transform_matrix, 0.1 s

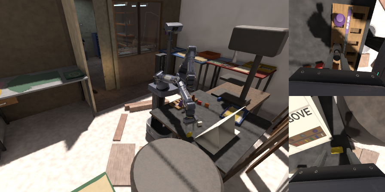R 713 -408 875, 24 -6 -97, -25 -97 0, 62. L 361 -31 921, 0 0 -100, -100 0 0, 20. Base. Camera 1235 -1257 1759, -70 50 -51, 58 82 0
right matrix: 0.937 -0.252 0.240 0.713 -0.245 -0.968 -0.062 -0.408 0.248 -0.001 -0.969 0.875; gripper: 0.062
left matrix: 0.002 -1.000 0.004 0.361 -1.000 -0.002 0.001 -0.031 -0.001 -0.004 -1.000 0.921; gripper: 0.020
base: 0.000 0.000 0.000

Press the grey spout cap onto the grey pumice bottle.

right matrix: 0.938 -0.252 0.240 0.713 -0.245 -0.968 -0.062 -0.408 0.247 -0.001 -0.969 0.872
left matrix: 0.002 -1.000 0.003 0.362 -1.000 -0.002 -0.001 -0.030 0.001 -0.003 -1.000 0.918; gripper: 0.000
